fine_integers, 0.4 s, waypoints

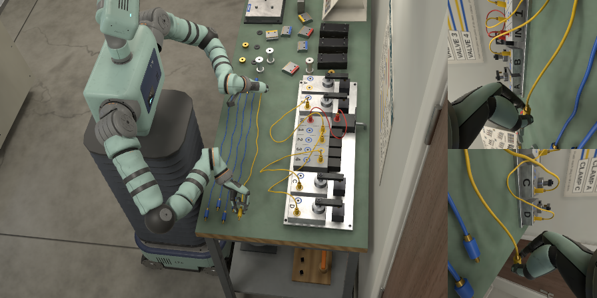R 395 -300 61, 1 -67 -74, 100 1 1, 3, tips 12 29 105, 13 51 106, 6 37 55. L 399 254 60, 2 67 -74, -100 2 -1, 3, tips 12 -29 104, 13 -51 106, 5 -37 56. Base. Camera 687 -1132 1615, -20 56 -80, 98 16 -13
39525,-29953,6097,17882,17934,-6800,266,1211,2867,10457,1347,5095,10607,553,3690,5542,39940,25354,6010,-17778,17987,6752,283,1224,-2887,10428,1295,-5139,10560,546,-3721,5569,0,0,0

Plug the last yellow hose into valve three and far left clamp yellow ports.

44808,-23319,14339,21166,19466,-2864,0,1345,3512,10329,1416,4451,10397,546,3686,5552,44408,25978,14188,-21128,19417,2769,0,1263,-3441,10265,1430,-4515,10396,539,-3711,5540,-5,-2,-1
